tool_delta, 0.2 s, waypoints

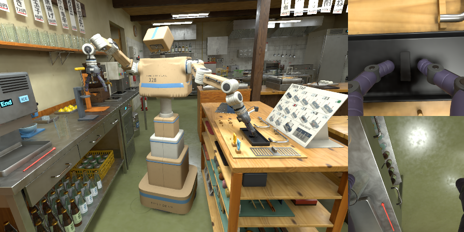R -499 156 1115, 0 100 0, 96 0 -29, 126, tips 0 -74 146, 0 74 147. L 431 410 922, 50 87 -2, -3 0 -100, 29, tips 0 23 146, 0 -23 146. Base. Camera 1296, -1 30 95, 100 4 0

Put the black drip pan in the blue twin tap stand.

R500500500500500500500i500500500 L496500506500500500501t500500500i500499500 B499500500
